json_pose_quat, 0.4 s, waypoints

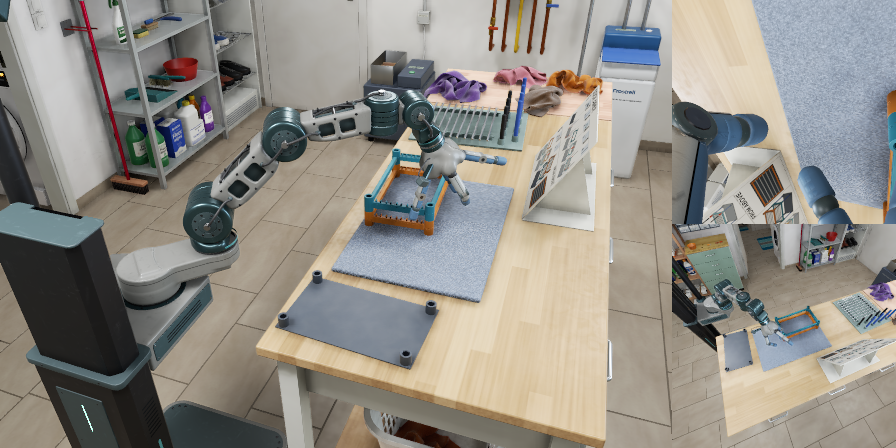R 464 -642 1079, 26 -39 -88, 83 56 0, 40, tips 0 -30 157, 124 0 138, 0 29 157, -124 0 138. Base. Camera -792 -843 1812, 77 33 -55, 37 -93 -4
{"arm": {"position": [0.464, -0.642, 1.079], "rotation": [0.214, 0.455, 0.857, -0.113], "gripper": 0.040, "thumb": [0.000, -0.030, 0.157], "index": [0.124, 0.000, 0.138], "middle": [0.000, 0.029, 0.157], "ring": [-0.124, 0.000, 0.138]}, "base": [0.000, 0.000, 0.000]}

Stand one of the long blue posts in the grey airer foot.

{"arm": {"ring": [-0.125, 0.000, 0.138]}, "base": [0.052, 0.000, -0.005]}
